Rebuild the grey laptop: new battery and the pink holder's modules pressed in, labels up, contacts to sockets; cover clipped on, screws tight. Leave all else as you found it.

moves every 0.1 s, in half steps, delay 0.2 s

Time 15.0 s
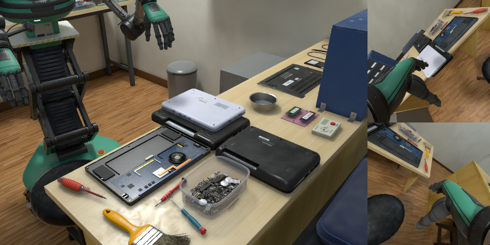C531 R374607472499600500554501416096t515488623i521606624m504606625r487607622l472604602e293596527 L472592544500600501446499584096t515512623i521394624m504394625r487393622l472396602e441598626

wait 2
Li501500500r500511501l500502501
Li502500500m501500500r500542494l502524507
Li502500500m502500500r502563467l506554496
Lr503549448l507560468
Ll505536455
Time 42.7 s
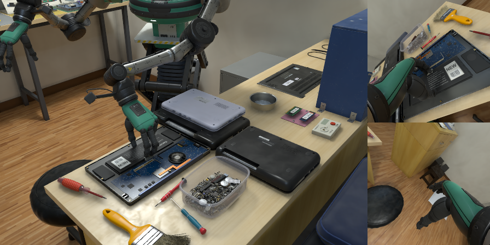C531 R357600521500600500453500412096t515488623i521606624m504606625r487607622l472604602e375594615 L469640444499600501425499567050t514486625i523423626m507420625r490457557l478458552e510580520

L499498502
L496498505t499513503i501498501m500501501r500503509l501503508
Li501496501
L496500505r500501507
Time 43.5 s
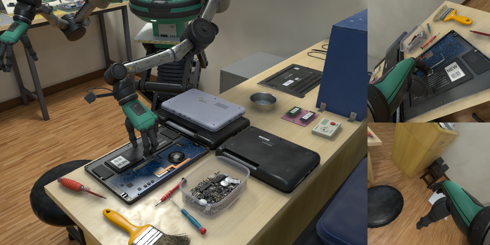C531 R357600521500600500453500412096t515488623i521606624m504606625r487607622l472604602e375594615 L469640444499600502425498567040t515479625i524426626m507423626r490460566l479461560e510579520

hold
Lm500506499
hold
Lt500504500i500496500m500503499
Lt500509500i500489500m500496499
Lt500510500i500486499m500493498
Li500489499m500492499
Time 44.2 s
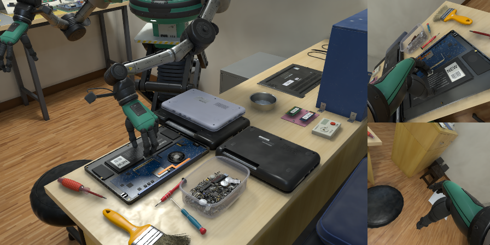C531 R357600520500600500453500412096t515488623i521606624m504606625r487607622l472604602e375594615 L469640444499600502425498567043t515482625i523425626m506424626r490460566l479461560e510580520

Li500497500m500495500
Li500502501
hold
Li500503500
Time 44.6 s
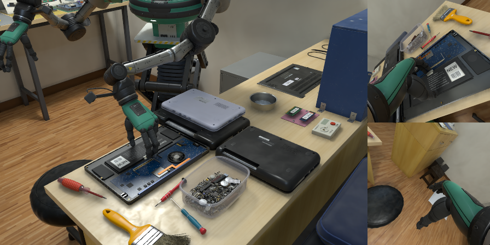C531 R357600520500600500453500412096t515488623i521606624m504606625r487607622l472604602e375594615 L469640444499600502425498567061t515490625i523413625m506416625r490460566l479461560e510580520

L500492500e505494494
L500470500e514488489
L501450498e517486485
L502446501
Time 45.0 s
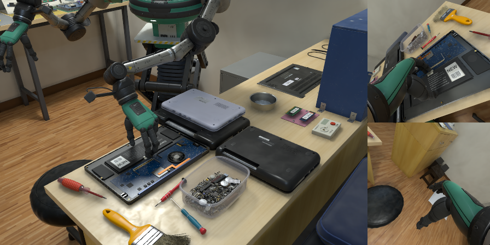C531 R357600520500600500453500412096t515488623i521606624m504606625r487607622l472604602e375594615 L468639444499600502425498567060t515491625i523416626m506416625r490460566l479461560e510579519

L502456501
L500474500
hold
hold
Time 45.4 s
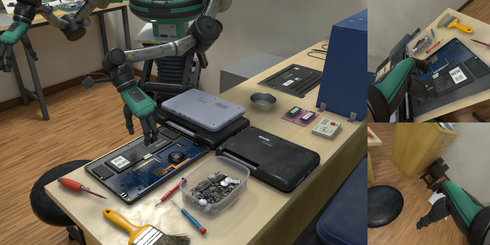C531 R357600521500600500453500412096t515488623i521606624m504606625r487607622l472604602e375594615 L469629444499600502425498566060t515491625i523416626m506416625r490460566l479461560e514577517

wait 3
Ri499500500m500490500r500497501
Ri497500500m500466493r500476499l501488505
Ri495500500m501446471r501442481l505457504
Ri495500500m502453457r502442455l507438480
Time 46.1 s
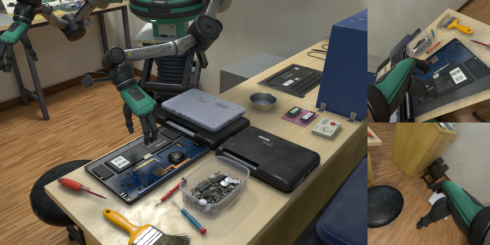C531 R357600520500600500453500412096t515488623i521606624m504604625r487606622l472604602e375594615 L469629444499600502425498566060t515491625i523416626m506416625r490460566l479461560e514577517

Rm501476463r503465451l505452456
Rl502481459
Rm501498493l500499478
Rm501499495r500500495l501501493
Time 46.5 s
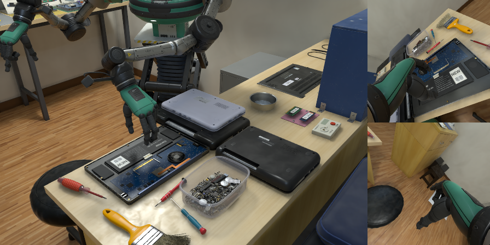C531 R357600520500600500453500412072t515488623i515605624m506545584r490540580l478539583e375594615 L469629444499600502425498566060t515491625i523416626m506416625r490460566l479461560e514577517

Rr500501496l501501497
Rm500500498
hold
hold
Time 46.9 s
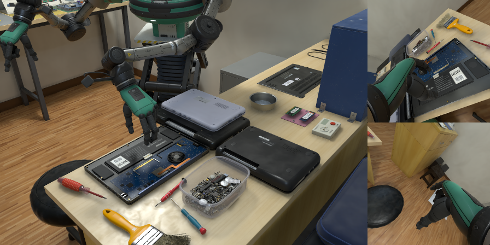C531 R357600520500600500453500412072t515488623i515605624m507543575r490540567l479539561e375594615 L469629444499600502425498567060t515491625i523416626m506416625r490460566l479461560e514577517

R521504486t500504501i500491502 L502470501t500497500i500504500m500504501
R544510471t500509502i500485502 L509444505500504500500t500491500i500505500m500509501
R562516458500498500500t500511501i500484497 L535444518499516502500t500491500i500505500m500505500
R574520449t500512500i500489492 L562460535497528500500t500496500i500505500m500506500
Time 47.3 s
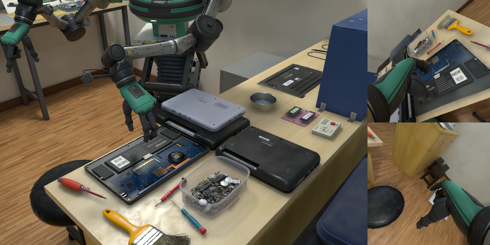C531 R359601519500600500453500412066t515490624i515600625m506543574r490540567l479539560e375594615 L468625444499600502426498567056t515489625i523418626m506418626r490460566l479461560e514576516

R582520446500498500500t500510495i501490484 L577474544498536499500t500501500i500501500m500501500
R584520444t500510489i501490486 L579480548500538500500t500495499i500503499m500505499l500500499e628522516
R581520444498498499500t500511483i501491491 L579484548500538500500t500498500i500503500m500501500l500499500e628510523
R581522444498498499500t500510487i500497498 L578484550498540499500t500494499i500503500m500504499l500500499
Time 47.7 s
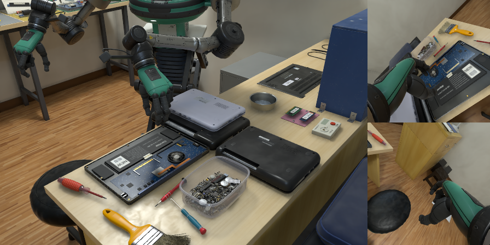C531 R375605508500600500454500411041t515506622i516580613m506543574r490540567l479539560e375595606 L481617452499600501441499581045t515483625i523423626m506424626r490460566l479461560e533582516

R581522444t500506496i500499500 L578486550500540497500t500501500i500501500m500499500l500500501
R581520444500498500500t500505501i501493498m500500499r500500498l500500499 L578486550501538498500t500501500
R581520444500496500500t500500499i500498500m500501500r500500499 L579486548500538500500
R581520444t501500497 L579484548498540499500
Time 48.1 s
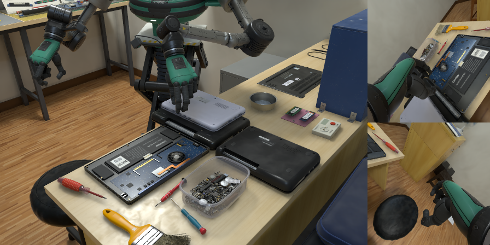C531 R392610496500600500455500411027t516517609i516575608m506543574r490540566l479539560e380598593 L497614463500600500467500594038t515479624i523426625m506427625r490460566l479461559e559583522

R581522444t501500498r500500501 L579484548498540499500e618438567
R581522444498498499500t501503499 L578484550500540500500
R580522446t500507498i501493497m500499498r500500499l500500499 L578484550500540500500
R575518448497498500500t500502500i500501500m500499500r499500500l500500501 L574486549500538500500
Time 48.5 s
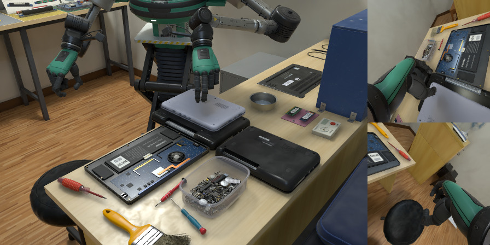C531 R409615484500600501456501410025t517519607i516573608m506544574r490540566l479539559e389601579 L513611473500600500494500600040t515480624i523426625m506426625r490460566l478461560e584575535

R564516456i500502500r500500501l500500501 L561488542500532500500
R546512468m500500501r500500501 L546490532500526500500
R524508483t500499500 L525494517500514500500
R507502495
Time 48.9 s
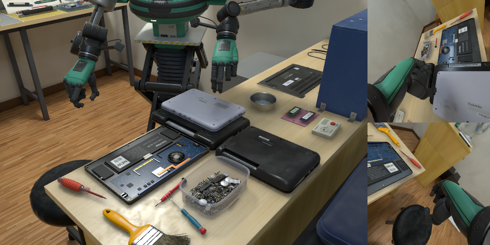C531 R423618474500600500458500409021t517522606i517572607m506543574r490540566l479539560e399601568 L526608482500600500517500599040t515480624i523426625m506426625r490460566l479461560e602551552

R500500500
hold
hold
hold
L502498501
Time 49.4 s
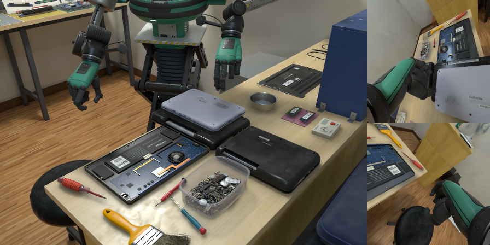C531 R426620472500600500458500409022t517521606i517573607m506543574r490540566l479539560e402601567 L529607485500600500523500597040t515480624i523426625m506426625r490460566l479461560e604543556

L503498500
hold
hold
hold
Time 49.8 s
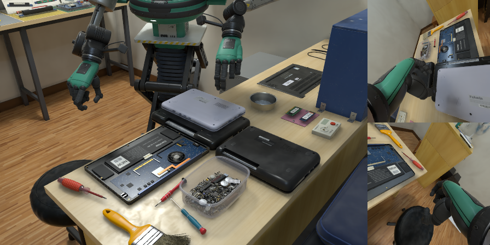C531 R426620472500600500458500409022t517521606i517573607m506543574r490540566l479539560e402601567 L529607485500600500523500597040t515480624i523426625m506426625r490460566l479461560e604542556

B499501505
B495503518
R502498501500498500500 B491506536
B487508551
B485510558
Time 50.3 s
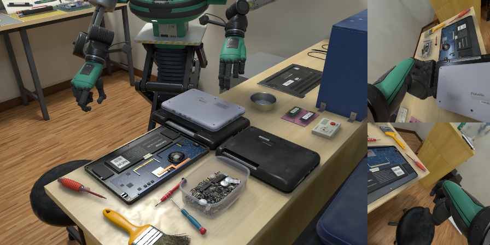C531 R431620471500600500461500408022t517521606i517573607m506543574r490540566l479539560e403601566 L534607487500600500519500598040t515480624i523426625m506426625r490460566l479461560e606542559

B486509557
B489508548
B492505532
B496502515
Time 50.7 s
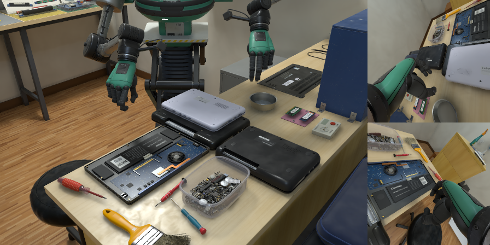C531 R459619470500600500477499403022t517521606i517573607m506543574r490540566l479539560e415601558 L558607502500600500503500600040t515480624i523426625m506426625r490460566l478461560e616542584

B499500509
B501499515
B501498526
B501497536
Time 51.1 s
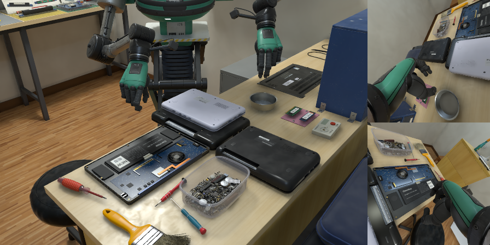C531 R466620469500600500482500402022t517521606i517573607m506543574r490540566l479539560e419601556 L564607507500600500498500600040t515480624i523426625m506426625r490460566l479461560e619542594

R502498501 B500497544
B501497553
B501496561
B501495568
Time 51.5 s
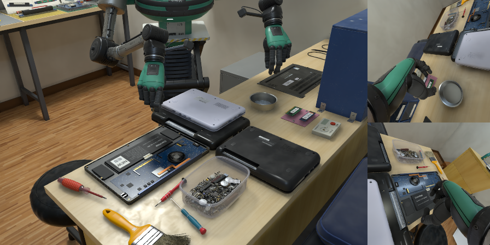C531 R482620467500600500493500400022t517521606i517573607m506543574r490540566l479539560e424601549 L574607516500600500487500599040t515480624i523426625m506426625r490460566l479461560e619542607

B501495573
B502495577
B502495581
B501495583
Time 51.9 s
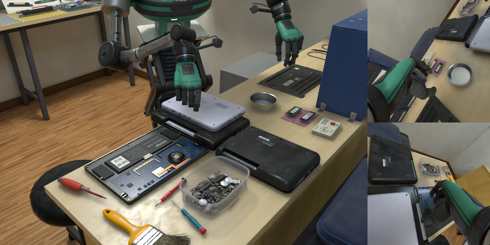C531 R509619468500600500514500401022t517521606i517573607m506543574r490540566l479539560e436601536 L590607534500600500467500594040t515480624i523426625m506426625r490460566l479461560e615542631

B501495583
B501494582
B502494580
B502495576
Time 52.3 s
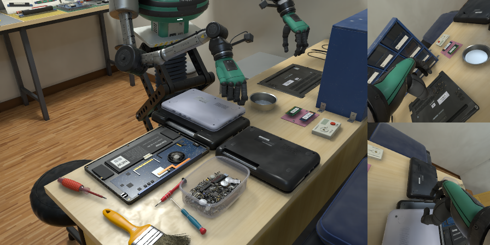C531 R541619476500600500537500407022t517521606i517573607m506543574r490540566l479539560e453601525 L603607560500600500445500584040t515480624i523426625m506426625r490460566l479461560e604542660

B501496571
B501496565
B501496559
B501496551
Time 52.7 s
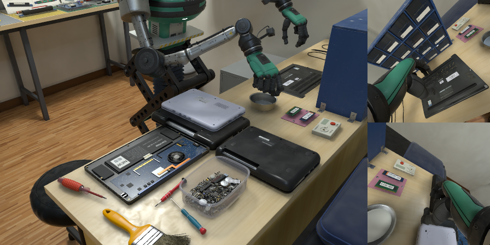C531 R567620490500600500556500417022t517521606i517573607m506543574r490540566l479539560e471601518 L609607585500600500428500570040t515480624i523426625m506426625r490460566l479461560e588542683

B500497542
B501498532
B501499522
B500499512
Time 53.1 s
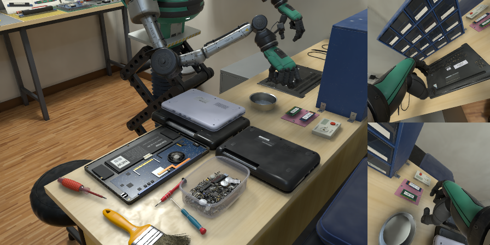C531 R581620501500600500568500426022t517521606i517573607m506543574r490540566l479539560e484601516 L610607601500600500419500559040t515480624i523426625m506426625r490460566l479461560e574542697

hold
hold
hold
hold
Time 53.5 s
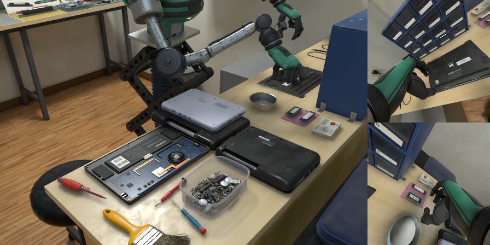C531 R585619504500600500570500428022t517521606i517573607m506543574r490540566l479539560e487601515 L610607605500600500417500556040t515480624i523426625m506426625r490460566l479461560e570542701

hold
R515512497
R532526492500498500500
R546540488
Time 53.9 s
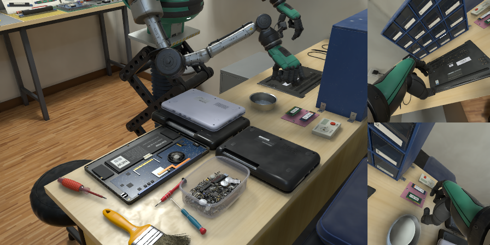C531 R585620504500600500570500428022t517521606i517573607m506543574r490540566l479539560e487601515 L610607605500600500417500556040t515480624i523426625m506426625r490460566l479461560e570542700

R553546486500498500500
R548540488500498500500e530482498
R536528493e523478488
R518514494e510486488
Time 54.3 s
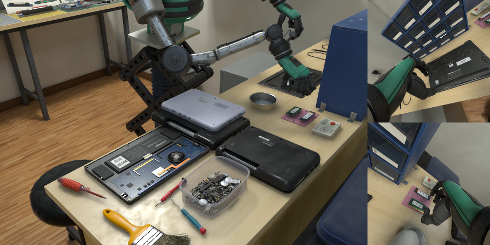C531 R594628501499600500571501429022t517521606i517573607m506543574r490540566l479539560e493599517 L610607605500600500417500556040t515480624i523426625m506426625r490460566l479461560e570542700

hold
R500500500
hold
hold
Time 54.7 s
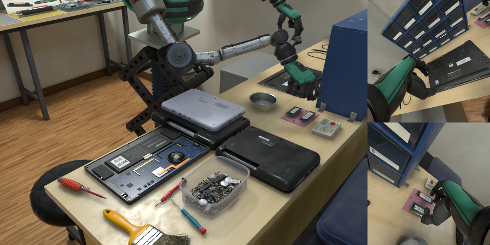C531 R598631500499600500571500430022t517521606i517573607m506543574r490540566l479539560e496596515 L610607605500600500417500556040t515480624i523426625m506426625r490460566l479461560e570542700

hold
R492522501500498500500
R482544503
R478552502
R482542503
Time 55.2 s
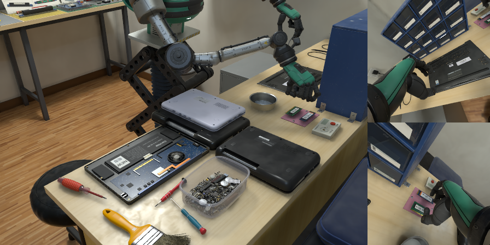C531 R597634501499600500572500430022t517521606i517573607m506543574r490540566l479539560e495597516 L610607605500600500417500556040t515480624i523426625m506426625r490460566l479461560e570542700

R489526501
R496510502
hold
R500500500
